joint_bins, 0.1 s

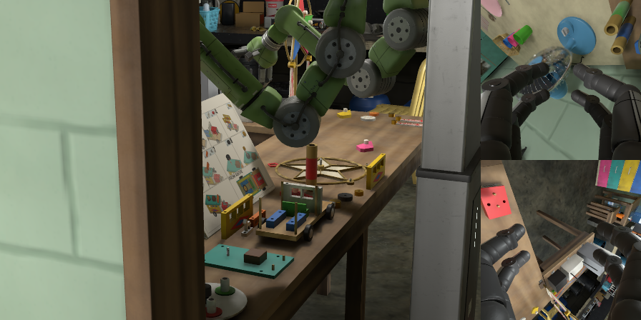R joints 21 -19 47 94 28 -91 15, 565 -379 282, 66 -24 -71, 72 -4 69, 82, tips 18 -49 147, 18 49 147, -18 49 147, -18 -49 146. L joints 16 2 16 117 144 110 100, 577 334 320, 68 20 -71, -68 55 -49, 27, tips 18 21 146, 18 -22 147, -18 -22 147, -18 21 147. Torso joints 838. Base. Camera -377 1729 677, 40 -88 -27, -91 -41 -1

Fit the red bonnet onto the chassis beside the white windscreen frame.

128 128 128 128 128 128 128 164 128 128 128 128 128 128 128 128 128 128 128 128 128 128 128 128 128 128 128 53 128 128 128 128 128 128 128 128 128 128 128 128 128 132 122 128
